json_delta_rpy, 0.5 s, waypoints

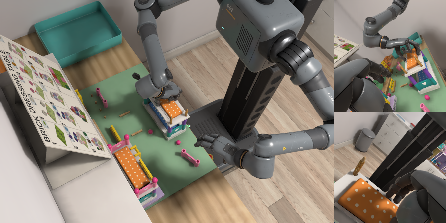R 411 -3 165, -2 1 -100, -100 -8 2, 61, tips 16 5 124, 27 82 125, 6 82 125, -14 43 56. L 395 308 248, 13 -32 -94, -36 87 -34, 96, tips 17 13 122, 29 -107 123, 6 -107 125, -18 -106 121. Base. Camera 860 647 1415, -29 -41 -86, -87 49 6

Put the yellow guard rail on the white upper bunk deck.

{"right": {"position": {"x": -0.2, "y": -0.3, "z": 6.9}, "grip": 0.75, "thumb": {"thumb_x": 0.0, "thumb_y": -2.4, "thumb_z": 0.1}, "index": {"index_x": 0.8, "index_y": 8.4, "index_z": 0.0}, "middle": {"middle_x": 0.0, "middle_y": 9.3, "middle_z": -0.1}, "ring": {"ring_x": 0.4, "ring_y": -2.7, "ring_z": 9.8}}, "left": {"position": {"x": 0.0, "y": -0.1, "z": 0.1}, "thumb": {"thumb_x": -0.2, "thumb_y": -0.4, "thumb_z": -0.1}, "index": {"index_x": 0.1, "index_y": -0.3, "index_z": 0.1}, "middle": {"middle_x": 0.0, "middle_y": -0.4, "middle_z": 0.2}, "ring": {"ring_x": 0.3, "ring_y": 0.1, "ring_z": 0.2}}}
